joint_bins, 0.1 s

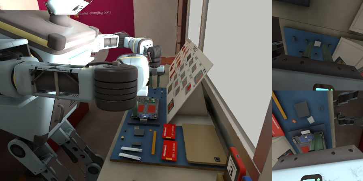R joints 113 14 -99 112 -94 82 9, 369 2 60, 0 0 -100, -100 0 0, 0. L joints 104 71 -91 113 -97 82 -50, 434 375 43, 0 0 -100, 100 -3 0, 31. Torso joints 436. Base. Camera 491 -656 460, -16 90 -40, 99 15 -4

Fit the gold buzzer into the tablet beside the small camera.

127 127 127 128 126 127 129 0 128 128 128 128 128 128 128 72 128 128 128 128
